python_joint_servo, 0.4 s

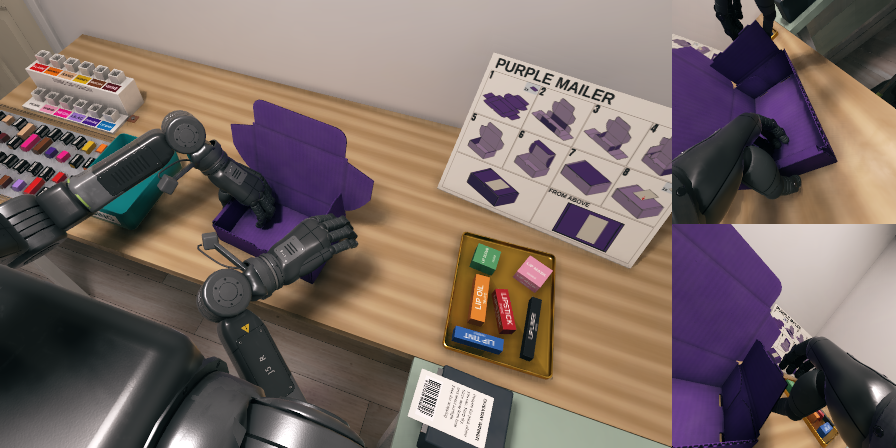R joints 1 7 -50 120 -72 -90 65, 384 -123 119, 56 -36 -74, 63 -39 67, 41, tips 14 18 125, 21 75 125, 4 75 125, -12 75 122, -27 78 110. L joints 36 24 -39 87 67 -81 -54, 441 88 18, -1 4 -100, -3 100 4, 50, tips 15 -13 125, 22 -78 125, 4 -78 125, -12 -74 122, -27 -76 109. Torso joints 335. Base. Camera 9 -253 754, 54 18 -83, 33 -94 2
right.servo_j([0.015, 0.127, -0.873, 2.089, -1.265, -1.563, 1.134])
right.gripper.move(0.041)
right.move_thumb(0.014, 0.018, 0.125)
right.move_index(0.021, 0.075, 0.125)
right.move_middle(0.004, 0.075, 0.125)
right.move_ring(-0.012, 0.075, 0.122)
right.move_little(-0.027, 0.078, 0.110)
left.servo_j([0.620, 0.412, -0.677, 1.511, 1.170, -1.406, -0.942])
left.gripper.move(0.050)
left.move_thumb(0.015, -0.013, 0.125)
left.move_index(0.022, -0.078, 0.125)
left.move_middle(0.004, -0.078, 0.125)
left.move_ring(-0.012, -0.074, 0.122)
left.move_little(-0.027, -0.076, 0.109)
torso.move(0.335)
base.move(0.000, 0.000, 0.000)

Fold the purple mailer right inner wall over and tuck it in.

right.servo_j([0.016, 0.128, -0.869, 2.088, -1.261, -1.560, 1.137])
right.gripper.move(0.042)
right.move_thumb(0.016, 0.018, 0.124)
right.move_little(-0.027, 0.078, 0.109)
left.servo_j([0.615, 0.410, -0.691, 1.498, 1.140, -1.397, -0.942])
left.gripper.move(0.049)
left.move_thumb(0.015, -0.014, 0.124)
left.move_index(0.021, -0.080, 0.125)
left.move_ring(-0.012, -0.073, 0.122)
